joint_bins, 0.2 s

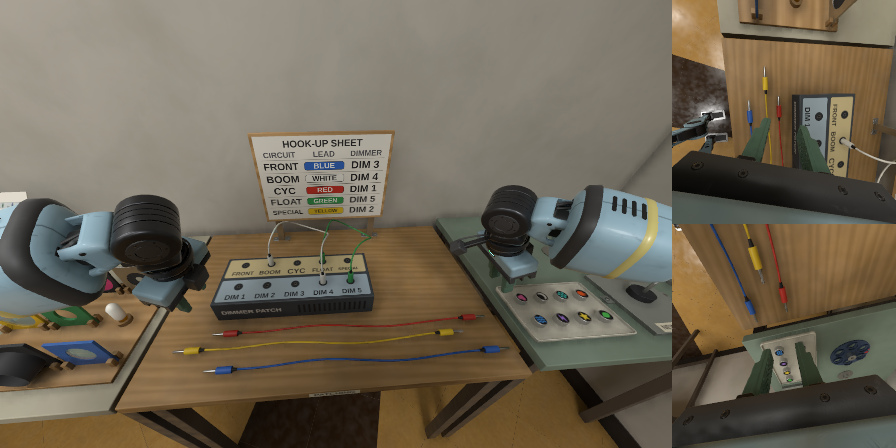R joints 110 62 -96 107 74 -100 -45, 462 -411 189, 1 -37 -93, 100 -1 1, 32. L joints 106 52 -85 120 75 -98 -37, 456 257 217, 22 18 -96, 95 -26 17, 37. Torso joints 467. Base. Camera 160 -7 600, 80 -7 -60, -8 -100 0

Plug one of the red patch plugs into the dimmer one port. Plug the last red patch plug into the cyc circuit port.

120 115 120 124 111 124 139 73 125 113 114 126 105 117 130 87 128 128 128 128
